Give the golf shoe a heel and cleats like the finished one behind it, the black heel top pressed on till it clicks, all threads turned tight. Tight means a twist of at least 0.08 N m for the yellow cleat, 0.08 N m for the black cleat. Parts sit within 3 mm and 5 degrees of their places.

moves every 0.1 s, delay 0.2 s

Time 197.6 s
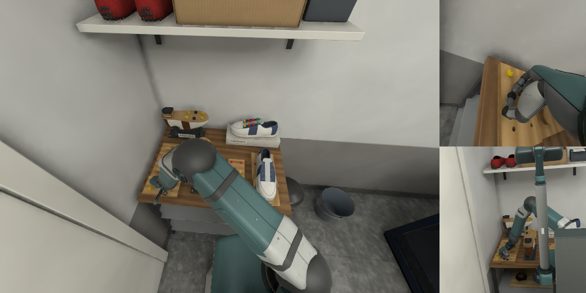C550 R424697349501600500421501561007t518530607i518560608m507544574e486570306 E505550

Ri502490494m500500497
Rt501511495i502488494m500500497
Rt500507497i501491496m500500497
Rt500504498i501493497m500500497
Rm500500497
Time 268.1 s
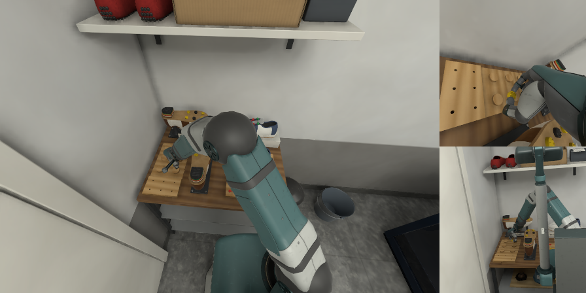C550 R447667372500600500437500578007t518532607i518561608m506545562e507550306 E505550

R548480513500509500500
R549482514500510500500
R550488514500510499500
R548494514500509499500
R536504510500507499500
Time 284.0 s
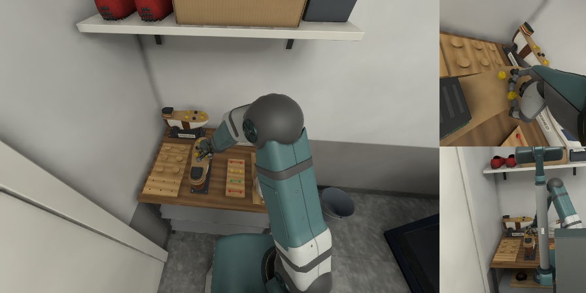C550 R483667381500600500457500590002t507535607i527558608m506545569e522545308 E505550

Rt509509495i496492494
Ri495492494
Rt509509494i495492494
Rt508510494i495491494
Rt507510494i497491495
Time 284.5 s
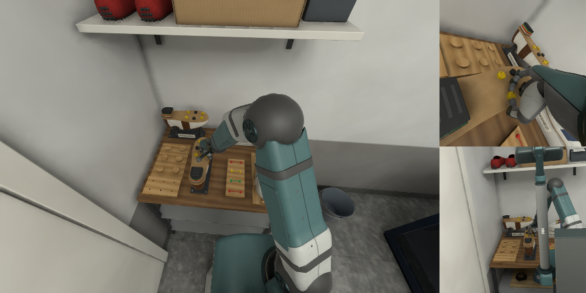C550 R483667381500600500457500590005t513533608i524560609m506545569e522545308 E505550

R499501500t506510494
Rt502499499i499501499
Rt501498499i499504499
Rt500497499i499505499
Rt497498500i503503500
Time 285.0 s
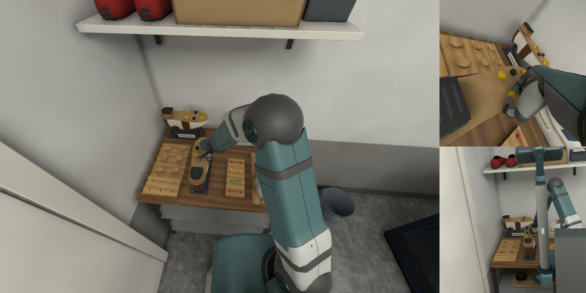C550 R483667381500600500457500590007t519531607i518562608m506545569e522545308 E505550

Rt492500500i508500500
R501500500t488502500i512497500
Rt489503500i510496500
Rt495505500i504494500
Rt502509499i497491498
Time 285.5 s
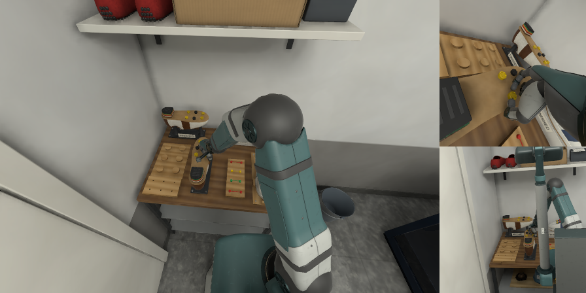C550 R483667381500600500457500590009t510530606i527564608m506545569e522545308 E505550

Rt507512497i494488496
Rt508509497i494491496
Rt508508497
Rt509508496
Ri495492495
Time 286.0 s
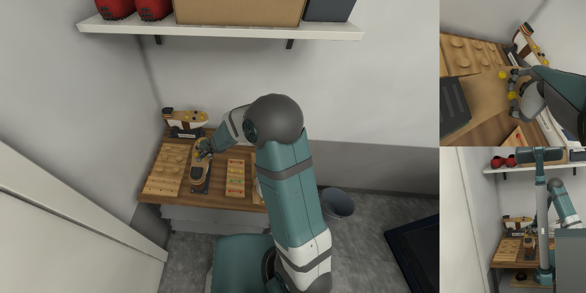C550 R483667381500600500457500590002t508535607i527558608m506545569e522545308 E505550

Rt509509495
Rt509509494i495492494
hold
Rt507510494i496491494
Rt506510494i498490495
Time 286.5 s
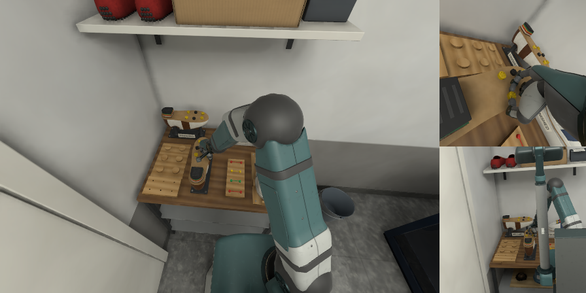C550 R483667381500600500457500590005t514533608i522561609m506545569e522545308 E505550

Rt503499499i498500499
Rt502498499i500503499
Rt501497499i500505499
Rt498498500i501504500
Rt493499500i506501500
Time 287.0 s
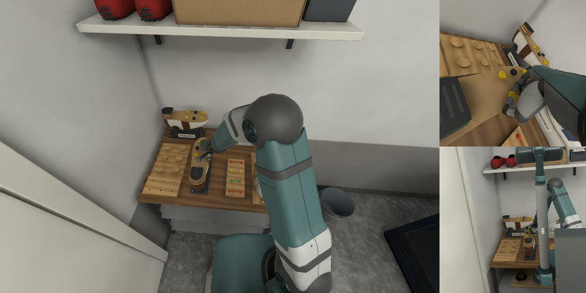C550 R483667381500600500457500590009t519531607i518563608m506545569e522545308 E505550

Rt488501500i510498500
Rt488503500i511495500
Rt492504500i506495500
Rt500507499i500492498
Rt506511497i495489496
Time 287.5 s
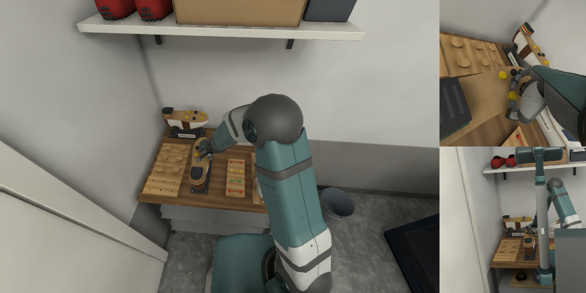C550 R483667381500600500457500590008t507531606i529563608m506545569e522545308 E505550

Rt508512496i494489495
Rt508508498i495493497
Rt508508497
Rt509508496i494493496
Rt509508495
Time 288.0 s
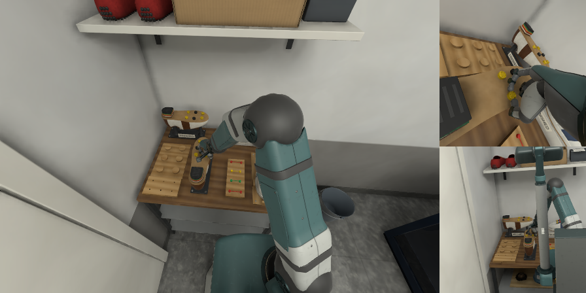C550 R483667381500600500457500590002t508535607i528558608m506545569e522545308 E505550

Rt509509495i495492495
Rt509510494i496492494
Rt508510494i496491494
Rt507510494
Rt506510494i499490495
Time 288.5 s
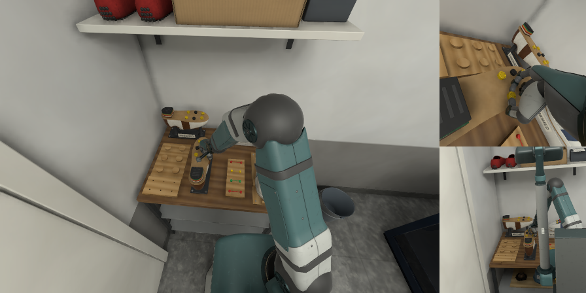C550 R483667381500600500457500590006t515533608i522561609m506545569e522545308 E505550

Rt503499499i498501499
Rt503497499i498504499
Rt502497499i499505499
Rt496498500i504503500
Rt491500500i509500500
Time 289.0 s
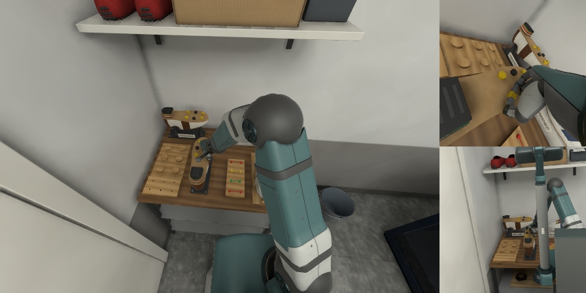C550 R483667381500600500457500590009t519530606i518564608m506545569e522545308 E505550

Rt487502500i512496500
Rt490504500i509495500
Rt496506499i502493499
Rt504510498i496490497
Rt507512497i493489496
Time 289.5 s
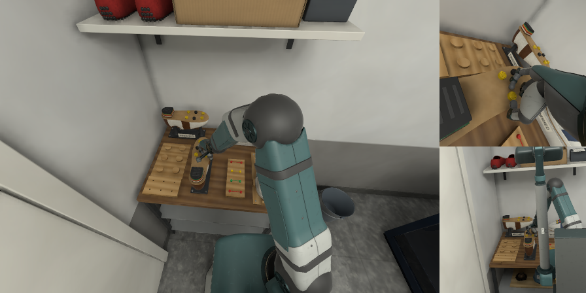C550 R483667381500600500457500590007t506532606i530562608m506545569e522545308 E505550

Rt509508498
Rt509508497
hold
Rt510508496i496493495
Rt510508495i495493495
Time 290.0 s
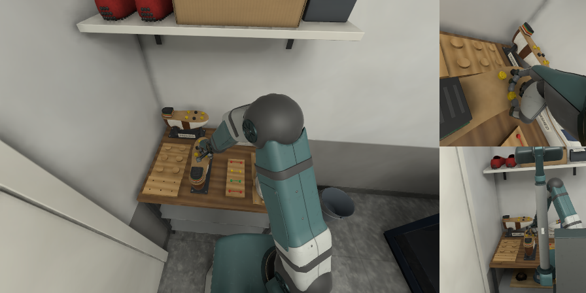C550 R483667381500600500457500590002t508534607i526558608m506545569e522545308 E505550

Rt511508495i495493495
Rt511509495i495492495
hold
Rt510510494
Rt506508495i499491495
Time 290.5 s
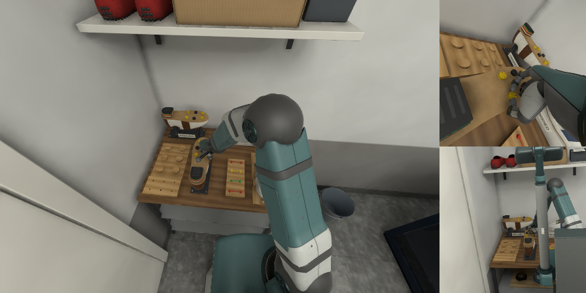C550 R483667381500600500457500590005t513533607i521561609m506545569e522545308 E505550

Rt506503497i499497497
Rt505498499i498503499
Rt505497499i499505499
Ri499504500
Rt500498500i500502500
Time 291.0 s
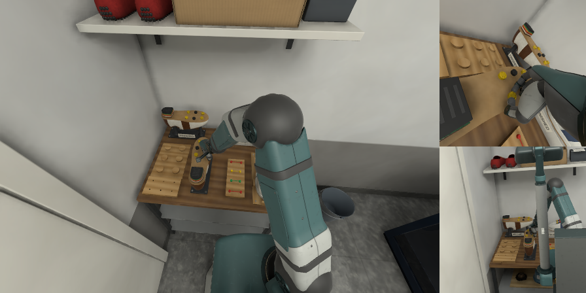C550 R483667381500600500457500590007t518531606i518563608m506545569e522545308 E505550

hold
Ri501500500
Ri500501500m500500501
Rt499498501m500499504
Rt499498500m500499504
Rt499500500i500499500m500499504
R500501500
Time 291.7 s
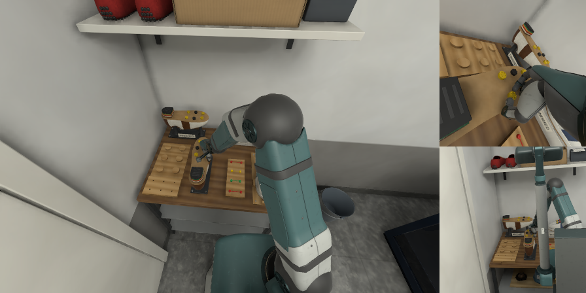C550 R483667381500600500457500590013t518528606i518567608m506544571e522545308 E505550

Rt500505500i500495500
Rt500505500i500495500
Ri500495500
Rt500498500i501495500
Rt500500499i500498499
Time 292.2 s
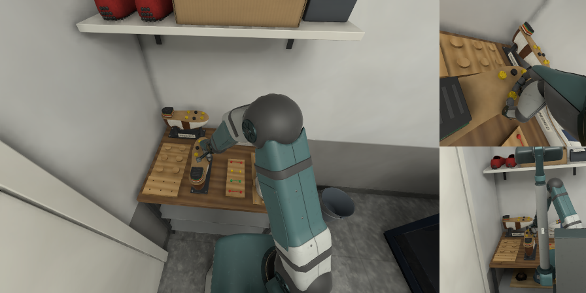C550 R483667381500600500457500590007t517531607i518563608m506544574e522545308 E505550

Rt500504497i501494496m500500498
Rt501510495i502491494m500500497
Rt501510495i502490494
Rt501509496i502490495m500500497
Rt500505498i501493497m500500497
Rt500504499i501494498m500500497
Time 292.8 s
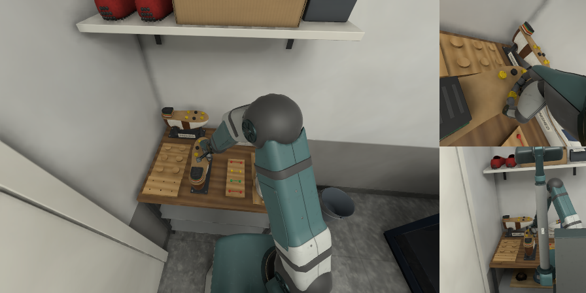C550 R483667381500600500457500590006t518531606i518561608m506544571e522545308 E505550

Rm500500497
Ri501494497m500500497
Rt501509496i502492496m500500501
Rt500501499i500501499m500500503
Rt500497500i500505500m500500505
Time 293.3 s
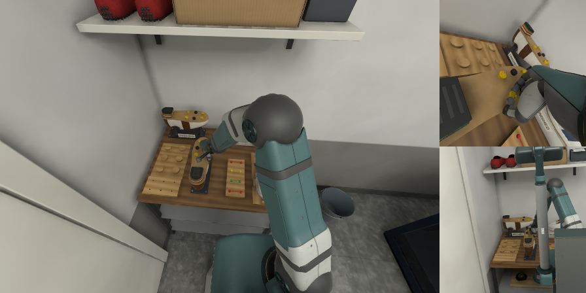C550 R483667381500600500457500590006t518531606i518561608m507544567e522545308 E505550

Rt497497500i502504500
Rt493499500i507502500m500500503
Rt489501500i510498500m500500502
Rt489503500i510496500m500500502
Rt494504500i505495500m500501502
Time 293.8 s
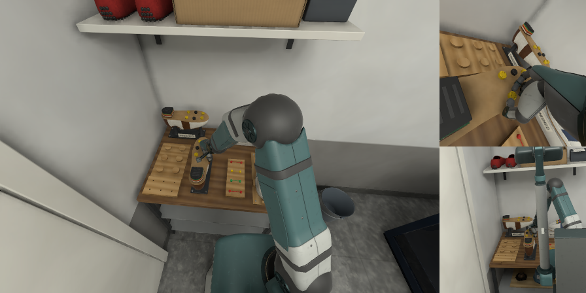C550 R483667381500600500457500590010t513529606i522565608m506544572e522545308 E505550

Rt502508499i499492498
Rt507511497i494489496
Rt509509497i494490496m500500501
hold
hold
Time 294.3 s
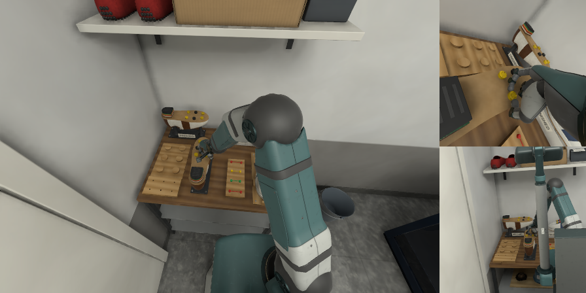C550 R483667381500600500457500590002t507535607i528558608m506545574e522545308 E505550

Rt509508496i495493496m500500501
hold
Rt510508495i495493495
Ri496493495
Rt510509495i495492495
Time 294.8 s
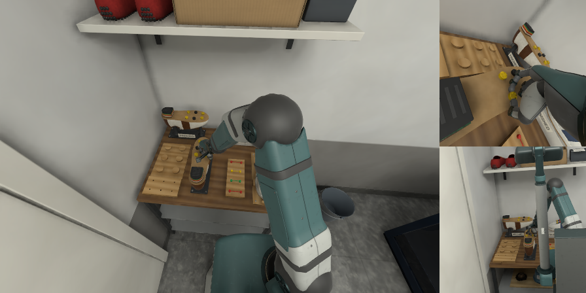C550 R483667381500600500457500590003t509534607i525559609m506544576e522545308 E505550

Rt510509495i496492495
Rt506509495
Rt503505496i499495497
Rt502500498i500502499
Rt502496499i500506500
hold
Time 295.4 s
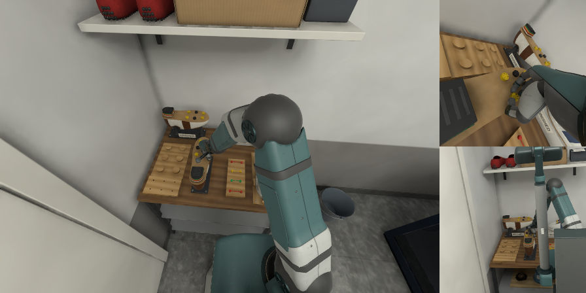C550 R483667381500600500456500590005t514532607i520561608m506544576e522545308 E505550

Ri499504500
Rt501499500
R500500499i498501500
Rt500499500i500499500
R499500500t500499500i499500500m500499499
